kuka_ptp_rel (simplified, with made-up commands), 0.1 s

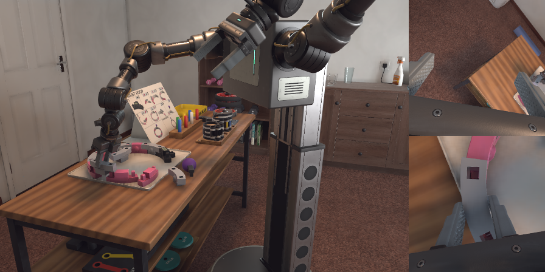R joints 86 12 -126 71 -64 -14 26, 622 -247 82, 24 -31 -92, -79 -62 0, 33. L joints 18 135 -7 144 -25 -1 -22, 420 376 522, 73 -16 -66, -3 -98 21, 110. Torso joints 784. Base. Camera 698 1062 597, -35 -88 -31, -93 37 0

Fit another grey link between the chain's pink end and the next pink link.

R: PTP_REL {A1 -0.13, A2 -0.01, A3 -0.04, A4 -0.17, A5 0.13, A6 -0.02, A7 -0.11}
R: GRIP(0.0)
